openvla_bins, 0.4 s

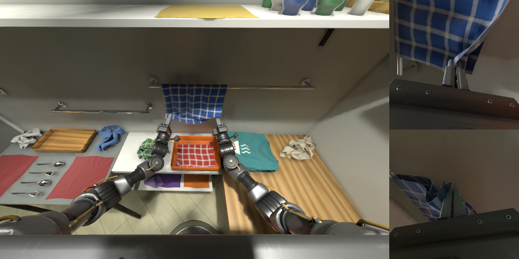R 129 -75 772, -20 -90 40, 1 40 91, 2. L -144 -77 771, 21 -89 40, 0 41 91, 2. Base. Head 0 49. Camera 807, 0 -66 -75

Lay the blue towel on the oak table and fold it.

128 115 77 123 128 128 0 127 115 78 122 128 128 0 128 128 128 128 128
